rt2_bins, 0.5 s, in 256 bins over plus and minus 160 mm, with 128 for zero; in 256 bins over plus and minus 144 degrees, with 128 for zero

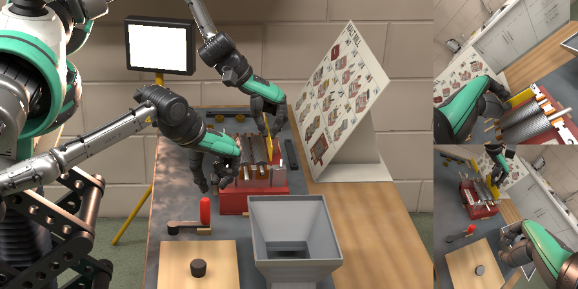R 414 -270 203, 0 0 -100, 82 57 0, 18, tips 15 31 124, 23 63 125, 6 64 125, -10 40 66, -21 39 60. L 548 -4 166, 5 -1 -100, -100 -2 -5, 0, tips 15 -40 124, 23 -54 126, 7 -55 125, -10 -43 56, -22 -42 51. Base. Camera 385 -1299 858, 3 87 -49, 100 -4 0

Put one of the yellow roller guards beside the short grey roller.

0 128 128 128 128 128 128 206 128 128 128 128 128 128 128 128 128 128 128 128 128 128 128 128 128 123 128 128 128 255 128 128 128 128 128 128 128 128 128 128 128 128 128 128 128 128 128 128
